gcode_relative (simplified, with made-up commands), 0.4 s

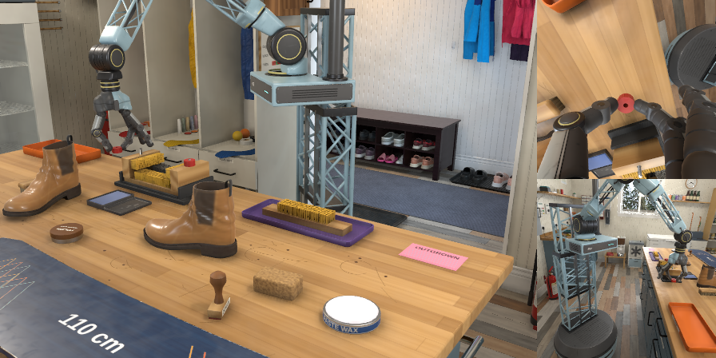R 697 217 93, -1 1 -100, -97 -24 1, 25, tips 0 -26 175, 30 94 177, 0 22 177, -30 102 174. Base. Camera 648 2029 530, -23 -92 -31, -97 25 -1

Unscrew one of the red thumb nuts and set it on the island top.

G91 G1 X26.6 Y-50.7 Z-40.6 A-0.1 B0.3 C-10.8 S10.2
